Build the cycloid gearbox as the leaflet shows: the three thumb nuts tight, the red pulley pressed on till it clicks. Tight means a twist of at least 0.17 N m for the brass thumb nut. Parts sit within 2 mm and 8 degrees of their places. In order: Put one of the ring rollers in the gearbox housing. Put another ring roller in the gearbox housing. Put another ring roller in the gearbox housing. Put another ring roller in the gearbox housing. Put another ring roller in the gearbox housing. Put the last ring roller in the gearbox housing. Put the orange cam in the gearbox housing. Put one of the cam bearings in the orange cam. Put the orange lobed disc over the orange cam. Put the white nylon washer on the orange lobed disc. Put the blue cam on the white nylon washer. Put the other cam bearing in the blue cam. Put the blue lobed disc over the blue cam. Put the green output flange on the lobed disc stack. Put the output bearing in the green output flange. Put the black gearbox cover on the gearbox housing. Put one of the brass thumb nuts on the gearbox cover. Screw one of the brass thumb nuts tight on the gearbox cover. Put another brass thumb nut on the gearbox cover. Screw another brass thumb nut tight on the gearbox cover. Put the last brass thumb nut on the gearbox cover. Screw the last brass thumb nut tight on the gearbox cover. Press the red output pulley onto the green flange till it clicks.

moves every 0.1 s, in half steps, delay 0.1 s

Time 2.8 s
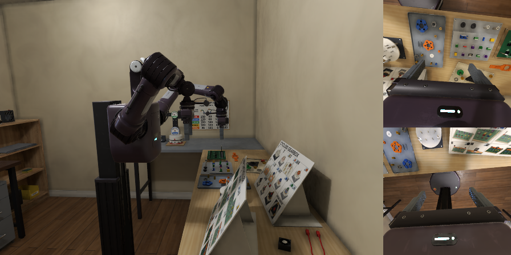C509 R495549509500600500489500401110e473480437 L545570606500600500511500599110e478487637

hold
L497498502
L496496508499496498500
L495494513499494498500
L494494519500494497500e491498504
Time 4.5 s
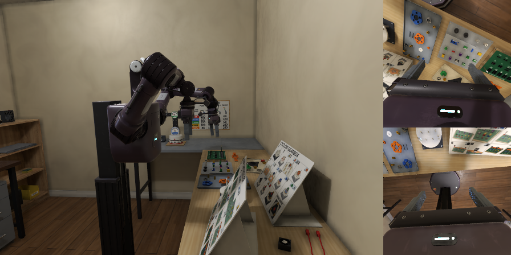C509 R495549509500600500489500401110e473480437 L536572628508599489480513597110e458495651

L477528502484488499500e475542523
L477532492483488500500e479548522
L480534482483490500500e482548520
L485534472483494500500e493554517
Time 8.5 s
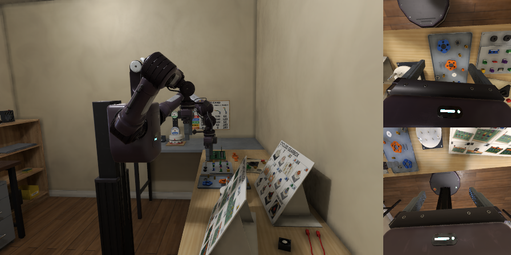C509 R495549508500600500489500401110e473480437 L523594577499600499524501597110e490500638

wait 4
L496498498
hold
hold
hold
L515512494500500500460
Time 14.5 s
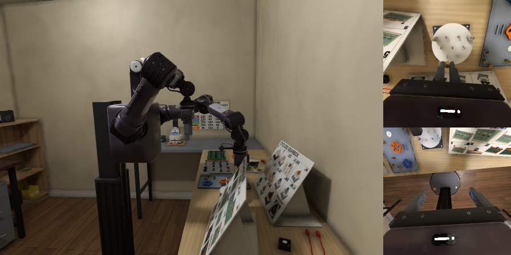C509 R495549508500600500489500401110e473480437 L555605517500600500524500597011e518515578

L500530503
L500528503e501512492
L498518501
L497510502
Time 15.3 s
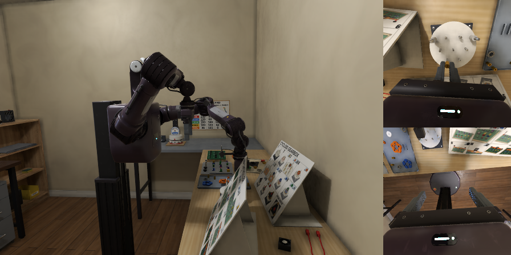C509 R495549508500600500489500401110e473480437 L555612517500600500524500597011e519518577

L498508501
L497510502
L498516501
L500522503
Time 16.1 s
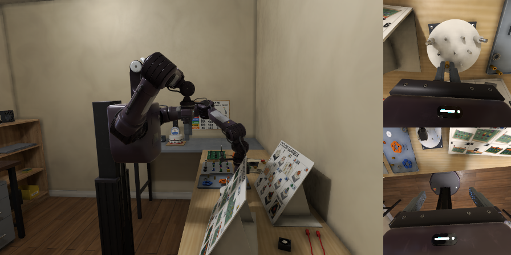C509 R495549508500600500489500401110e473480437 L556619517500600500524500597011e519522576

L498498501500500500514
L498498501500500500509
hold
hold
hold
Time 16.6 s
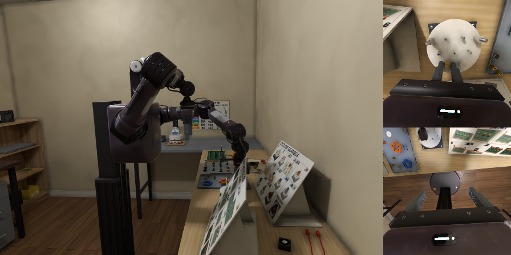C509 R495549508500600500489500401110e473480437 L556619517500600500524500597025e519522576

hold
L498494501
L498478501
L497458502
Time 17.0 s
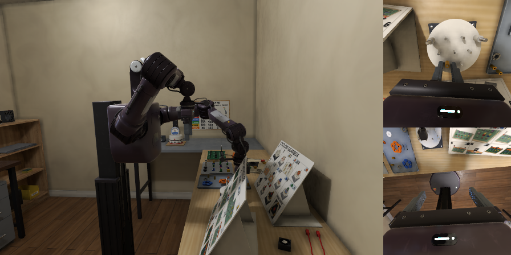C509 R495549508500600500489500401110e473480437 L556618517500600500524500597020e519522576

L499432506
L502414513500500500506e491450509
L515436546
L528474581
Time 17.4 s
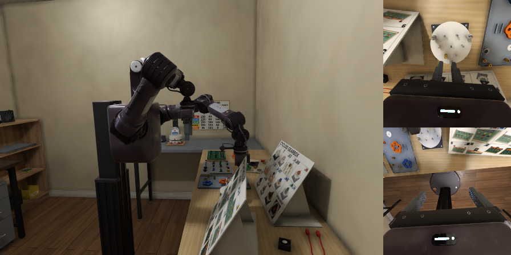C509 R495549508500600500489500401110e473480437 L557603519500600500525500597020e518514579

L534516593
L535546591
L533560584
L531560578e503526532
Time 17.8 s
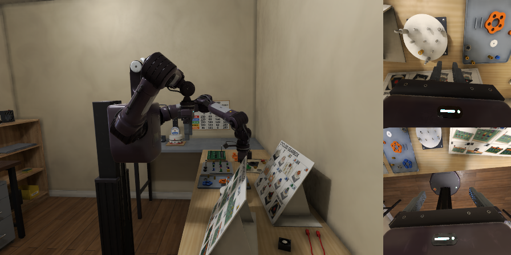C509 R495549508500600500489500401110e473480437 L564608538500600500524500597026e518514591

L524554569
L519544558
L513532542
L510520527
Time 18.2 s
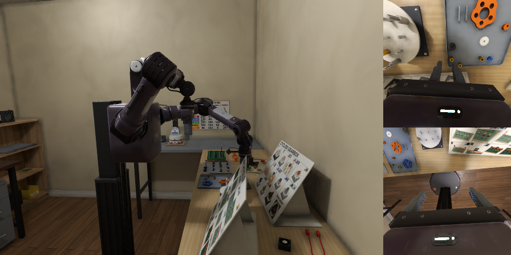C509 R495549508500600500489500401110e473480437 L570620553500600500524500597026e519520598

L505508514
hold
hold
hold
hold
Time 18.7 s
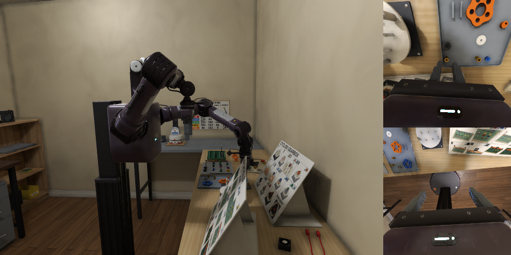C509 R495549508500600500489500401110e473480437 L571622555500600500524500597026e519521600

hold
L496498498
hold
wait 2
L497510500
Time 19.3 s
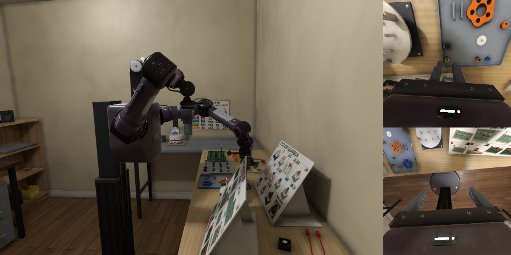C509 R495549508500600500489500401110e473480437 L571622555500600500524500597026e519521600

L497522500
L497528500
L498528501
L497526502
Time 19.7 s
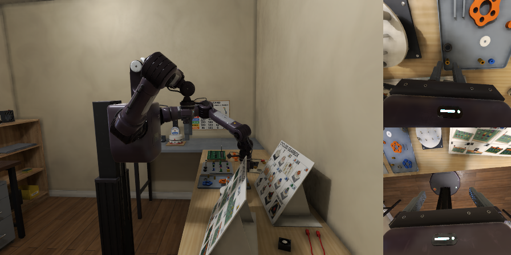C509 R495549508500600500489500401110e473480437 L571626554500600500524500597026e519524599

L496520501500500500474
L497510500
L497504500
hold
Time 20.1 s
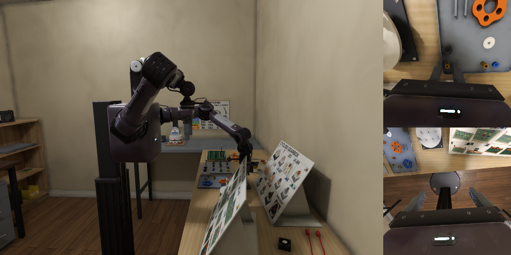C509 R495549508500600500489500401110e473480437 L570630555500600500524500597022e519527598

hold
hold
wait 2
L498482501
L497460500e498476501
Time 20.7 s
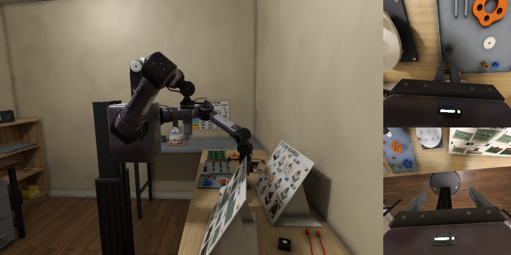C509 R495549508500600500489500401110e473480437 L570631555500600500524500597011e519527598

L495434493e496460501
L488420484
L474428457500506500500
L463446431500510500500
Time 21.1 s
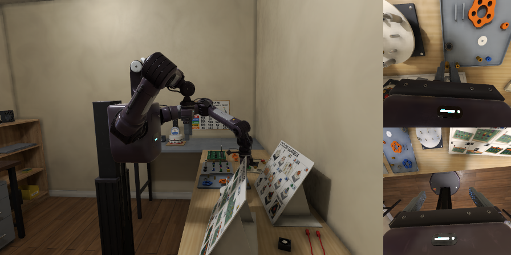C509 R495549508500600500489500401110e473480437 L570618553500600500524500597011e518519600

L457462418503512500500
L457468418500512500500e502482447
L461472427500510500500
L467478443500508500500
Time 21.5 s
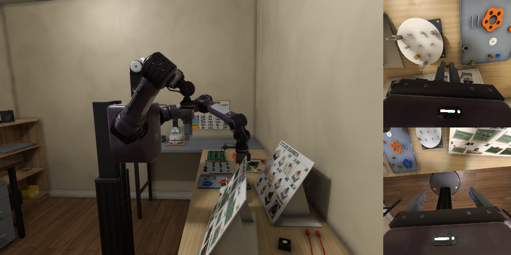C509 R495549508500600500489500401110e473480437 L561608536500600500533500595011e518514592

L475484459
L484490474498502501500
L492494489
hold
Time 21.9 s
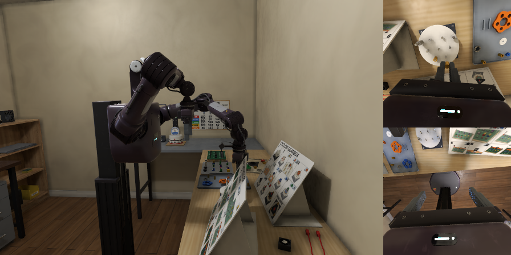C509 R495549508500600500489500401110e473480437 L556605526500600500536500593011e518512586

hold
hold
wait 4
L498516501
L498530501
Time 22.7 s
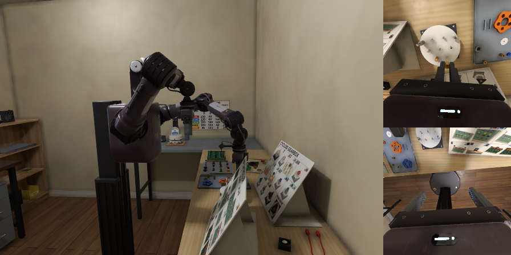C509 R495549508500600500489500401110e473480437 L556605526500600500536500593011e518512586

L498528501
L498518501
L498510501
L497508502
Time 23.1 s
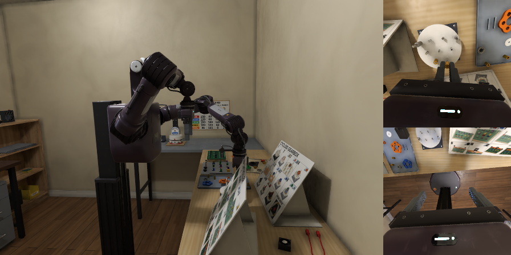C509 R495549508500600500489500401110e473480437 L556610526499600500536500593011e519516585

L497508502
L498508501
L498506501
L498506501
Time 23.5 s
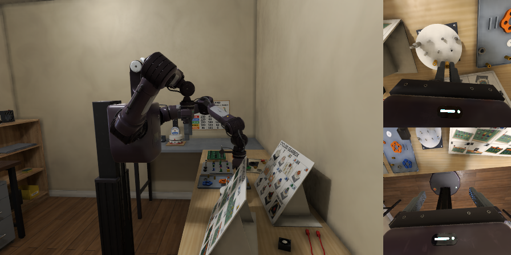C509 R495549508500600500489500401110e473480437 L556613526500600500536500593011e519517585

L498510501
L498516501
L500522503
L500524503500500497500
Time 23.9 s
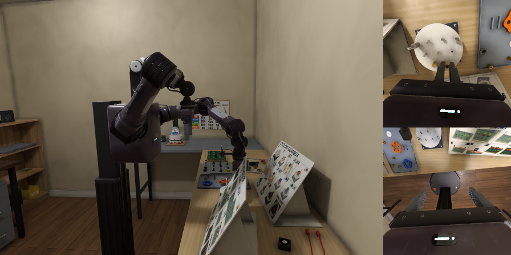C509 R495549508500600500489500401110e473480437 L556615526499600500537500593011e519519585

L500514503
L500504503
hold
L500500503500500500500
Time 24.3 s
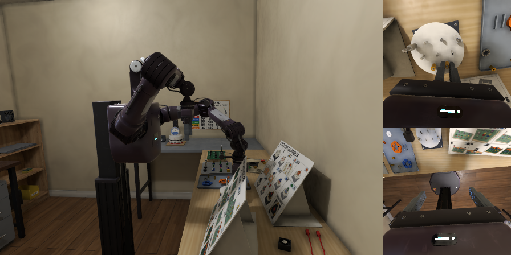C509 R495549508500600500489500401110e473480437 L556619526500600500537500593011e520521584

hold
L500500503500500500515
L500500503500500500509
hold
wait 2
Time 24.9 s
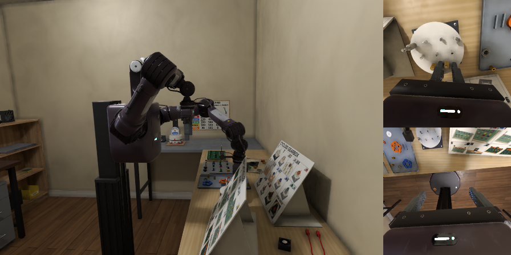C509 R495549508500600500489500401110e473480437 L557619526500600500537500593026e520521584

hold
L497494500
L498476501e497480495
L499456506500504500506e496472501
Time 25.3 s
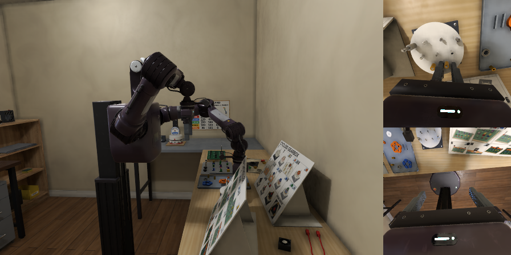C509 R495549508500600500489500401110e473480437 L556619526500600500537500593020e520521584

L506442525500518500500e493464517
L515442548500538500500
L524476576500560500500
L532516597500574500500
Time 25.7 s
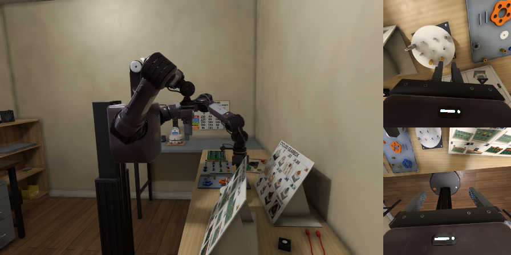C509 R495549508500600500489500401110e473480437 L558608531500600500550500587020e518512589

L534534606500582500500
L535534605500584500500e497518554
L535534605502582499500e499538554
L534534603502582499500e497542551
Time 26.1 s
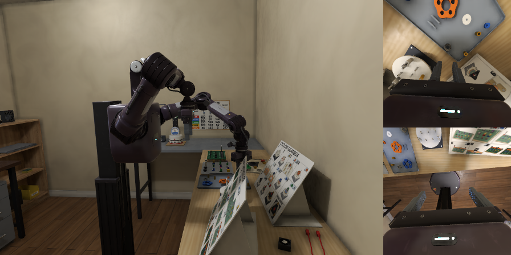C509 R495549508500600500489500401110e473480437 L566613553500600500590500543026e516512601

L529530592500574500500e497532537
L524524576500562500500e497528527
L517516554502544499500e499520513
L510510535502530499500e500518507
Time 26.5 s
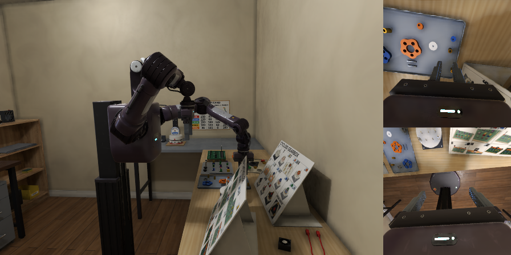C509 R495549509500600500489500401110e473480437 L573620574500600499599500489026e515519611

L503502515e501510502
L499500506
hold
L499498498500500500500
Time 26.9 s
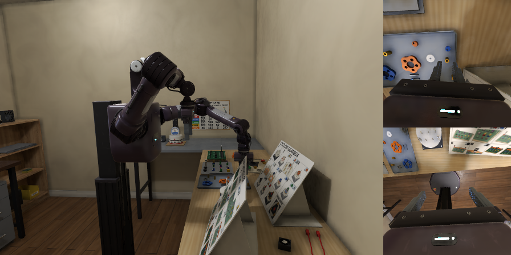C509 R495549508500600500489500401110e473480437 L574622579500600500597500476026e515521613

L498498497
L496500498
L496510498
L496522498
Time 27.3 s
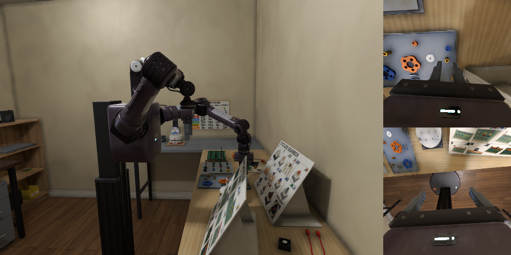C509 R495549508500600500489500401110e473480437 L574622578500600500597500476026e515521613

L498528497
L499526498
L497524500
L497518500499500498474
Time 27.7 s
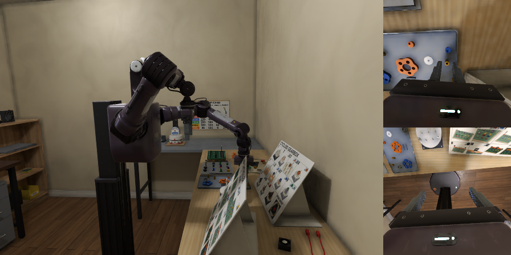C509 R495549508500600500489500401110e473480437 L574628578500600500597500476026e516524611

L497510500
L497504500
hold
hold
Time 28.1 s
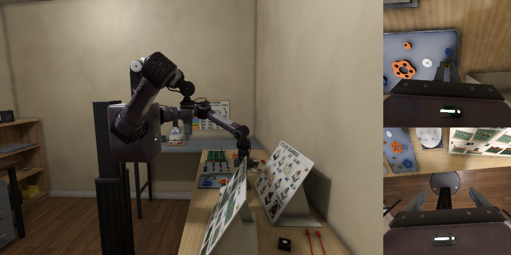C509 R495549509500600500489500401110e473480437 L574631578500600499597500476011e516526612

hold
hold
R497514482500510500500e491506487 L497476500
R499532461500522500500e476508470 L498450497
R499550437499536498500e458508454 L492420486
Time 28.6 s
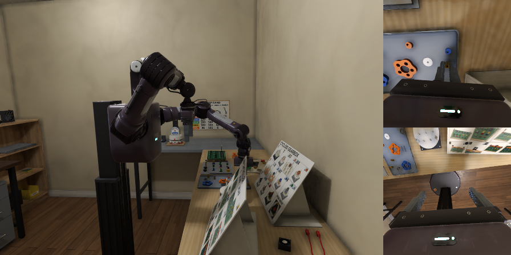C509 R495551506500600500484500401110e472480435 L574627578500600499597499476011e516525612

R498566418499548498500e443506447 L484408467
R498574408502554499500e447522442 L468430434
R500576407502556499500e466546438 L456464404
R502578406500556500500e476560439 L451482390
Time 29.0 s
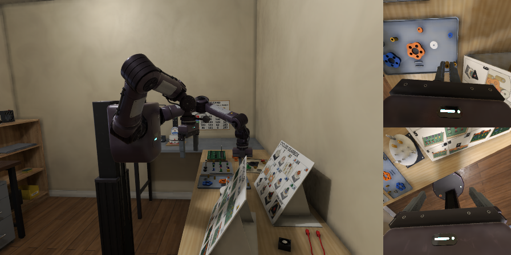C509 R496566488500600500449500414110e461483424 L569612568501600499597499476011e514517613

R503578407500554500500 L451486390
R501576408499554498500 L450486391
R500574410497554500500 L450484391e514498426
R499566420497550500500 L450484391e509492420
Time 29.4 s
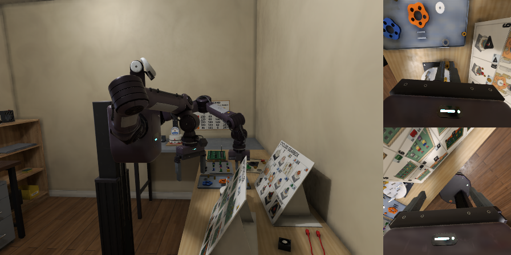C509 R497584468500600501418500442110e455498410 L559609543500600500597500476011e517516602

R500556431499542498500 L452484394e503482417
R501540450499530498500 L456486406e498482421
R500526468497520500500 L463488421
R500512486 L472492444
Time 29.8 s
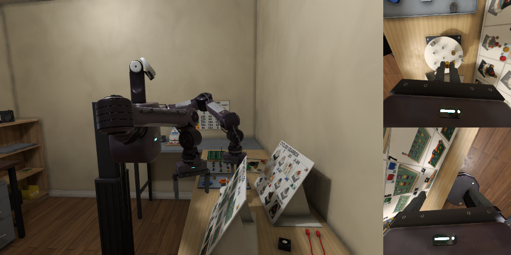C509 R497595454500600501405500468110e447511403 L550606520500600500597500476011e518512585

L481494467
L490496485
R498496504500500500500
hold
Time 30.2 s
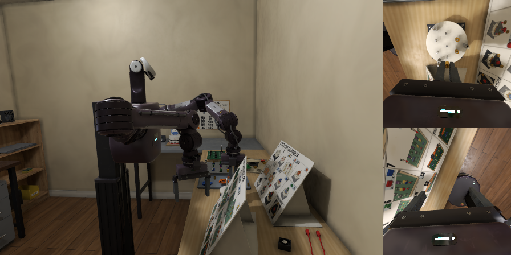C509 R497596453500600500405500470110e447512403 L547605513500600500597500476011e518512578

R498498501
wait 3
R498496504
hold
R497498502
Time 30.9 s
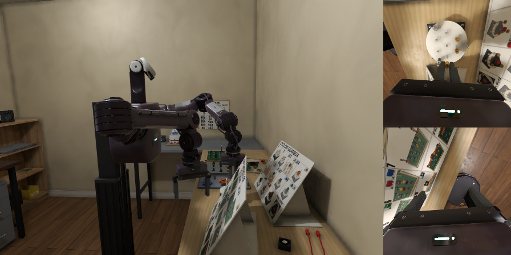C509 R497596453500600500405500470110e447512403 L547605513500600500597500476011e518512578

hold
hold
L500516503
L500530503
L500526503
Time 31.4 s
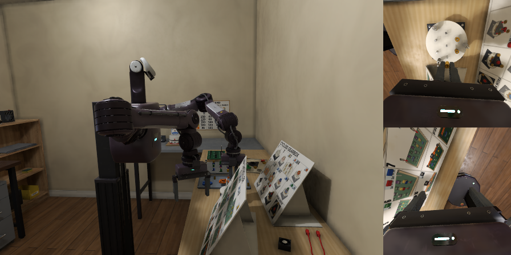C509 R497596453500600500405500470110e446513403 L547606513500600500597500476011e518513578

L500516503
L497510502
L497508502
L497508502
